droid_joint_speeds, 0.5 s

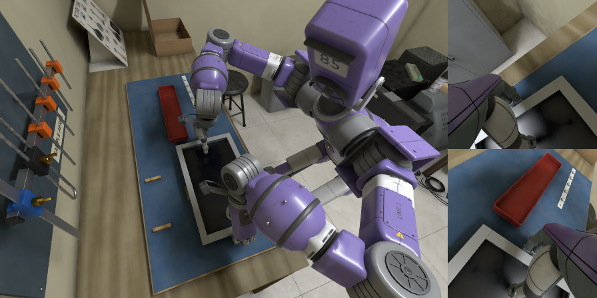R joints 147 40 -100 113 97 -101 161, 498 -137 52, 0 36 -93, -1 -93 -36, 45, tips 15 17 125, 21 76 126, 4 77 125, -12 77 122. L joints 147 44 -100 114 95 -102 158, 500 160 52, 0 -36 -93, -1 -93 36, 45, tips 15 -16 124, 21 -76 126, 4 -76 125, -13 -77 121. Torso joints 176. Base. Camera 620 340 660, -24 -57 -78, -94 34 4

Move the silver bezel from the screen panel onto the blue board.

[0.01, 0.18, 0.15, -0.01, 0.14, 0.10, -0.15, 0.54, 0.000, 0.000, 0.000, 0.000, 0.000, 0.000, 0.000, 0.000, 0.000, 0.000, 0.000, 0.000, 0.03, 0.17, 0.13, -0.02, 0.16, 0.11, -0.14, 0.54, 0.000, 0.000, 0.000, 0.000, 0.000, 0.000, 0.000, 0.000, 0.000, 0.000, 0.000, 0.000, 0.003, 0.000, 0.000, 0.000]
